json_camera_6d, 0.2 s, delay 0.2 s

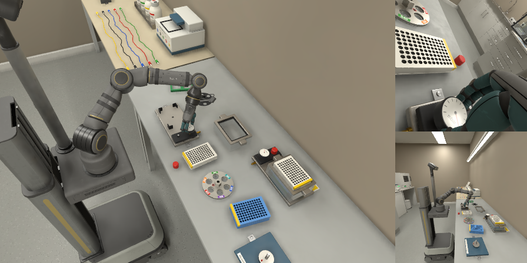R -38 -16 1231, -1 67 74, -49 64 -59, 37, tips 12 13 105, 17 63 105, 3 62 105. Base. Camera 1820, 1 -66 -75
{"arm": {"position": [-0.038, -0.016, 1.231], "rotation": [0.872, 0.372, -0.320, -0.490, 0.642, -0.589], "gripper": 0.037, "thumb": [0.012, 0.013, 0.105], "index": [0.017, 0.063, 0.105], "middle": [0.003, 0.062, 0.105]}, "base": [0.000, 0.000, 0.000]}

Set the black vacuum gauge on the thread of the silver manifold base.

{"arm": {"position": [-0.032, -0.014, 1.228], "rotation": [0.886, 0.352, -0.303, -0.464, 0.654, -0.598], "gripper": 0.023, "thumb": [0.013, 0.015, 0.105], "index": [0.017, 0.062, 0.105], "middle": [0.003, 0.061, 0.105]}, "base": [0.000, 0.000, 0.000]}
